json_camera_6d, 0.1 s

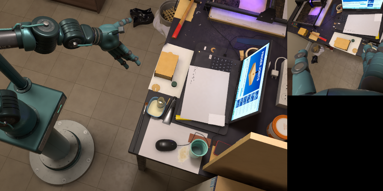R -51 -214 1038, 73 -7 68, 13 99 -4, 126, tips 0 -76 144, 35 99 133, 12 74 147, -12 74 147, -35 99 133. Camera 1296, 0 -38 -92
{"arm": {"position": [-0.051, -0.214, 1.038], "rotation": [0.670, -0.114, -0.734, 0.126, 0.991, -0.039], "gripper": 0.126, "thumb": [0.000, -0.076, 0.144], "index": [0.035, 0.099, 0.133], "middle": [0.012, 0.074, 0.147], "ring": [-0.012, 0.074, 0.147], "little": [-0.035, 0.099, 0.133]}}

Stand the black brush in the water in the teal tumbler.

{"arm": {"position": [-0.051, -0.214, 1.038], "rotation": [0.670, -0.114, -0.734, 0.126, 0.991, -0.039], "gripper": 0.126, "thumb": [0.000, -0.076, 0.145], "index": [0.035, 0.103, 0.129], "middle": [0.012, 0.074, 0.147], "ring": [-0.012, 0.074, 0.147], "little": [-0.035, 0.103, 0.129]}}
